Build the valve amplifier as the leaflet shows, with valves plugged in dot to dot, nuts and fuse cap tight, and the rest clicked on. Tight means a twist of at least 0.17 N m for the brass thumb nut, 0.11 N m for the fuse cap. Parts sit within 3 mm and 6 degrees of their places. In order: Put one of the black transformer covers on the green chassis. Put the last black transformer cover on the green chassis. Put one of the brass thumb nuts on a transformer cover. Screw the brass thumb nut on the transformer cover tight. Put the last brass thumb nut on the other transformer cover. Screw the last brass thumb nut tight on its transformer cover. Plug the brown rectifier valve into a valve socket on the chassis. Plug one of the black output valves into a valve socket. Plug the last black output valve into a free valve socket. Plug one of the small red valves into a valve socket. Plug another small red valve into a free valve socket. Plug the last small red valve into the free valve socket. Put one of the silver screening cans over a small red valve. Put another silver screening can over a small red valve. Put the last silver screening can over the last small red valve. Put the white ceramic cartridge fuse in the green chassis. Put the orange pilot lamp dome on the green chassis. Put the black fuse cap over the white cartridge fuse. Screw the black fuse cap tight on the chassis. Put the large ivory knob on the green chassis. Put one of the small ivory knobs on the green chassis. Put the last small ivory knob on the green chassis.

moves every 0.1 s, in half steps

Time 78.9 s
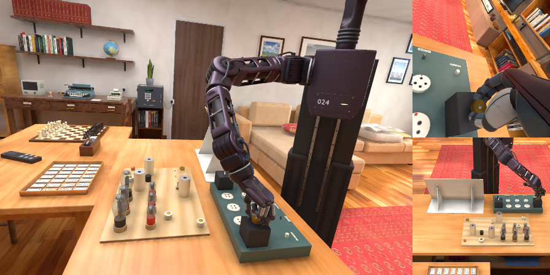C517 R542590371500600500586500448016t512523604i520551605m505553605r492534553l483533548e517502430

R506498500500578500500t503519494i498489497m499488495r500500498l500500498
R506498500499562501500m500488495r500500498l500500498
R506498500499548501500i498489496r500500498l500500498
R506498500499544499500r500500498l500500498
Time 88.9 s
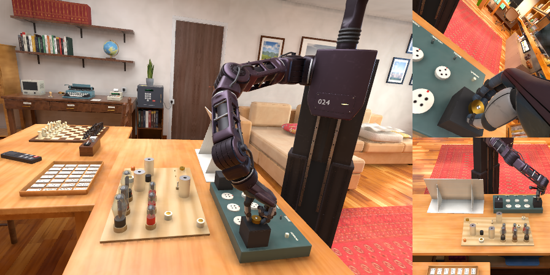C517 R542590371500600500600500507019t513519605i520551606m506551606r492533555l482533550e525507421

R503502503500542500500t501525492i498492496m499493495l500500498
R506500503500570500500t500519494i499493497m500493497r500500497l501500498
R507500502500586500500i499493498l501501498
R506500500500588500500t502518495m500491497r500500498l501500498
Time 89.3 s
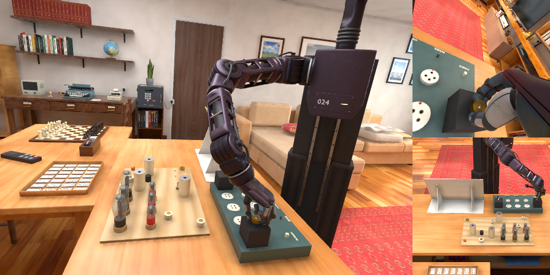C517 R542590371500600500595500468017t512523604i520551605m506553605r492533552l483533547e519504428

R506500500500588500500t504520494i498493498m499490496r500500498l500500498
R506500500500584500500t504523492i498492497m499489495r500500498l500500498
R507500502500570500500t504524492i498490497m499488495r500500498l500500498
R507500502499556501500r500500498
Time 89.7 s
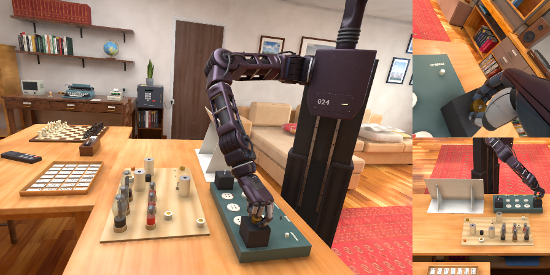C517 R542590371501600500566500425016t512523604i520551605m505553605r492533550l482533545e517496431

R507498499499550501500t504523492r500501498l500501499
R506498500497550500500l500501499e503492494
R506500500500550500500e496506507
R504500502501550501500t504522493i499492497m500490496r499501499l500501499e487522518
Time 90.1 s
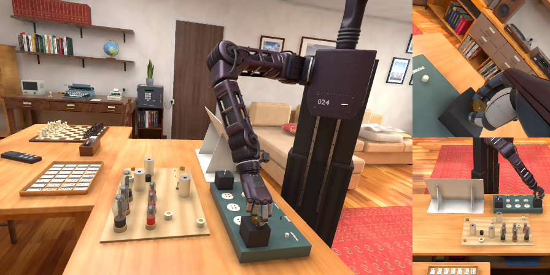C517 R542590370500600499532499405016t513523605i520551605m505552605r492534548l482534544e518492428

R504500502500552500500t504523492i498490496m500488495
R504500502500564500500e485542528
R504500502500580500500r500501499
R506500503500588500500e503542500
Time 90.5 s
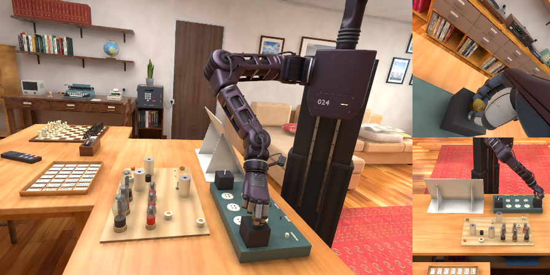C517 R542590370500600500488500401016t514524605i519552605m505553606r491535547l482535543e516499432

R506500503500588500500
R507502502500588500500e522526468
R507502502500590500500
R507500502499588501500t501521492i499488496r500501500
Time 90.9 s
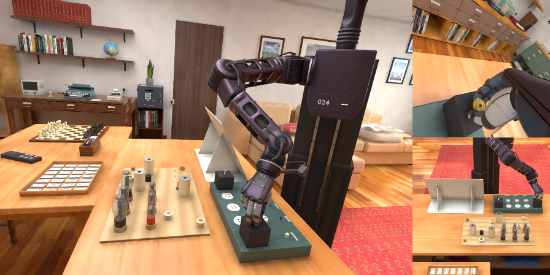C517 R542590370500600500439500421016t514524605i519552605m505553606r491536547l482535543e520505426

R506500503500582500500t501515495i499491497m500491496e531516463
R506500503500556500500t500504499i499497499m500497499r500500499
R506500503500528500500t500498500i499501500m500501500r500499500e510492485
Rt500496500i499503500m500503500
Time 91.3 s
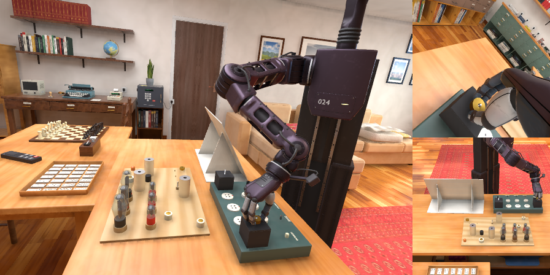C517 R542590371500600500410500457018t514524605i520554606m505555606r492536547l482535543e526507419

Rt500495500i499504500m500504500
Rt499495500i499505499m500505499r500499503l501498502
Rt499497500i500504499m500503499l500498505
Rt499499500i501502499r500499506l500499503
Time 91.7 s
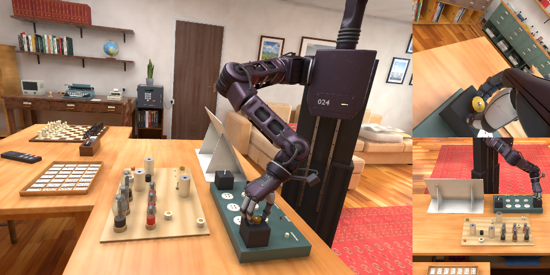C517 R542590371500600500409500459029t514518605i519560605m506560605r492534549l482533545e526507419

R504502499499476501500t499500500i501500500l500500502
R504502499500438500500m500499500l500500501
R503500500500410500500r500500502l500500501e450492566
R503500503500402500500r500500502l500500501e445506585
